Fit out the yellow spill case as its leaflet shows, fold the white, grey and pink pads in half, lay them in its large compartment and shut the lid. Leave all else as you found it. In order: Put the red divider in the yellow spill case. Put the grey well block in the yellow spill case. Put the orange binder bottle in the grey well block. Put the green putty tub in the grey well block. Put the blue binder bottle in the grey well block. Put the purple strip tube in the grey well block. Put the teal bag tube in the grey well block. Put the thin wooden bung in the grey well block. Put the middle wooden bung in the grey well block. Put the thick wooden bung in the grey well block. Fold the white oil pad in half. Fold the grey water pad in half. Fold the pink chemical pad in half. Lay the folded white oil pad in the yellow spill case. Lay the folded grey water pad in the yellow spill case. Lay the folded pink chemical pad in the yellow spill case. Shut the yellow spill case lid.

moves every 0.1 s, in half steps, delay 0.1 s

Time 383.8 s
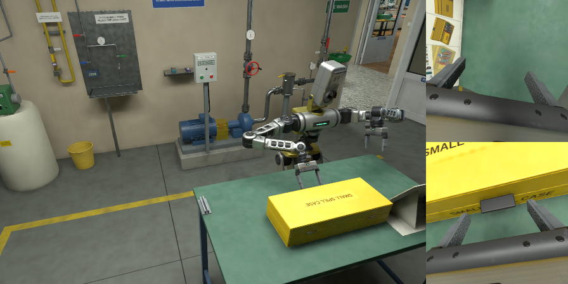C530 R631739539519571433403501474103e553701601 L735713587499593464476535590108e792686645

R484456534511500503500
R483454532511500503503
R482454530511500503500
R482454530513500502500
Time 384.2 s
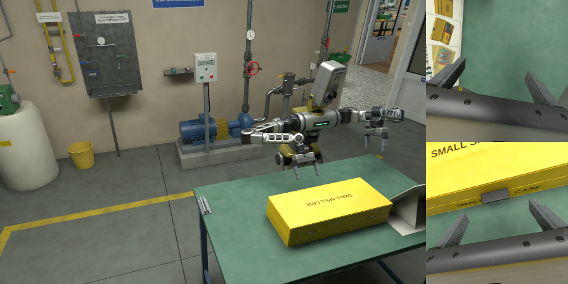C530 R627729546517576437403500474109e551698605 L735713587499593464476535591108e792686645

R485460527511500503500
R490472519508500502500
R494484510
hold
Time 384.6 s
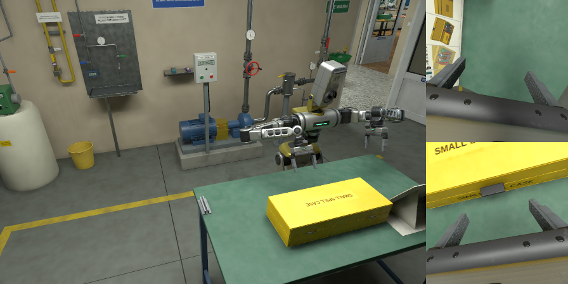C530 R624721551515581443403500474109e550695606 L735713587499593464476535591108e792686645

hold
hold
hold
hold
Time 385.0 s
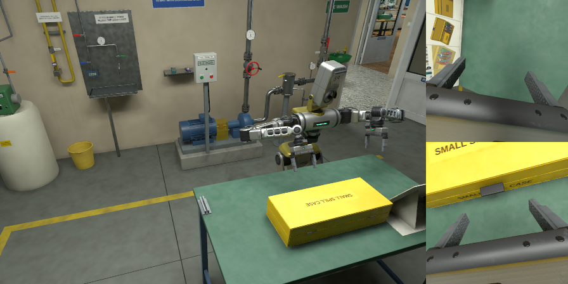C530 R624721551515581443403500474109e550695607 L735713587499593464476535591108e792686645

hold
hold
hold
hold
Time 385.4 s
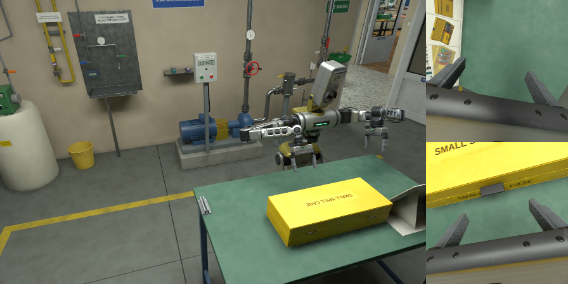C530 R624721551515581443403500474109e550695607 L735713587499593464476535591108e792686645

done
